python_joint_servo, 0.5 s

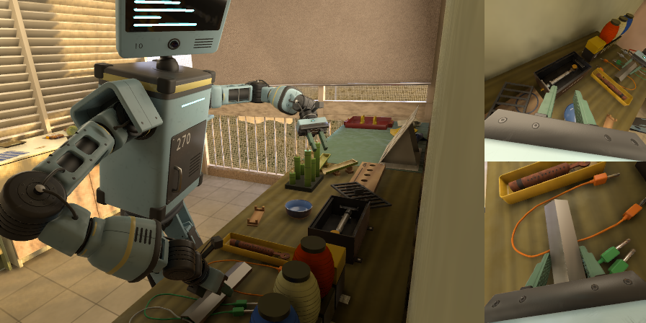R joints 39 80 -73 116 -86 27 -58, 288 -302 21, 16 57 -81, 96 -28 0, 54. L joints 98 65 -92 108 -70 38 -34, 509 216 268, 35 -68 -64, -89 -45 -1, 32. Torso joints 493. Base. Camera 591 -940 609, -30 90 -32, 95 30 -6
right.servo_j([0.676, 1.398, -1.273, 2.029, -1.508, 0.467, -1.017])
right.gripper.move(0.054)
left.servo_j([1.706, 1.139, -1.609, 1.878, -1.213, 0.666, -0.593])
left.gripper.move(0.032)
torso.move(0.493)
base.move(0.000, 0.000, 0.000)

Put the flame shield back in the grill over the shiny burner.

right.servo_j([0.701, 1.462, -1.244, 2.110, -1.507, 0.502, -0.967])
right.gripper.move(0.044)
